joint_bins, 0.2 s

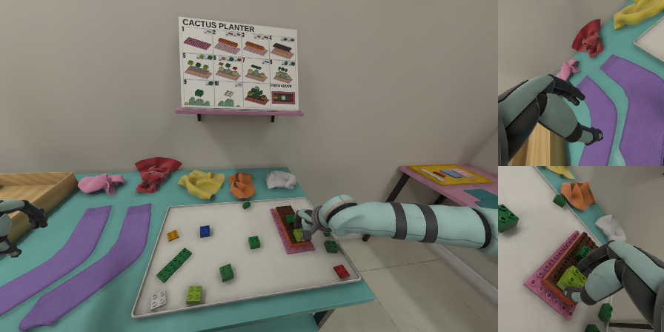R joints 74 91 -70 128 71 -69 92, 500 -295 60, -1 0 -100, 100 -6 -1, 26, tips 13 18 104, 17 57 106, 3 57 105. L joints 138 98 -122 119 -120 64 -141, 522 336 186, 0 0 -100, -100 -8 0, 53, tips 13 -6 104, 18 -72 106, 3 -72 105. Torso joints 165. Base. Head -15 18. Camera 209 -24 503, 83 -24 -51, -25 -97 6

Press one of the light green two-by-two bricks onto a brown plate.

128 128 128 128 128 128 128 36 128 128 128 128 128 128 128 128 128 128 128 128 128 128 128 128 168 128 128 128 128 128 128 128 128 128 128 128 128 128 128 128
